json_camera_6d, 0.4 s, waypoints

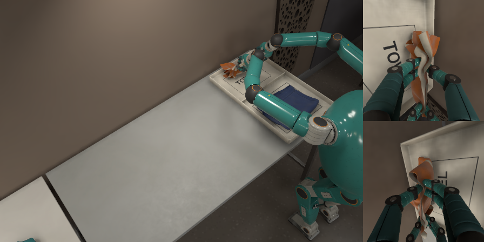R 463 -389 2146, -24 21 95, 49 87 -7, 0, tips 0 -9 147, 12 6 147, -12 6 147. L 351 -333 2125, -24 6 97, -41 -91 -5, 0, tips 0 9 147, 12 -7 148, -12 -7 147. Base. Camera 2367, -7 -63 -77
{"right": {"position": [0.463, -0.389, 2.146], "rotation": [0.838, -0.450, 0.307, 0.491, 0.869, -0.066], "gripper": 0.000, "thumb": [0.000, -0.009, 0.147], "index": [0.012, 0.006, 0.147], "middle": [-0.012, 0.006, 0.147]}, "left": {"position": [0.351, -0.333, 2.125], "rotation": [-0.877, 0.413, -0.245, -0.414, -0.909, -0.050], "gripper": 0.000, "thumb": [0.000, 0.009, 0.147], "index": [0.012, -0.007, 0.148], "middle": [-0.012, -0.007, 0.147]}, "base": [0.000, 0.000, 0.000]}

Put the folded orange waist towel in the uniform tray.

{"right": {"position": [0.478, -0.357, 2.158], "rotation": [0.828, -0.461, 0.319, 0.510, 0.856, -0.088], "gripper": 0.000, "thumb": [0.000, 0.011, 0.136], "index": [0.012, -0.010, 0.140], "middle": [-0.012, -0.008, 0.140]}, "left": {"position": [0.370, -0.298, 2.130], "rotation": [-0.854, 0.443, -0.273, -0.464, -0.886, 0.013], "gripper": 0.000, "thumb": [0.000, -0.014, 0.136], "index": [0.012, 0.011, 0.140], "middle": [-0.012, 0.009, 0.140]}, "base": [0.000, 0.000, 0.000]}
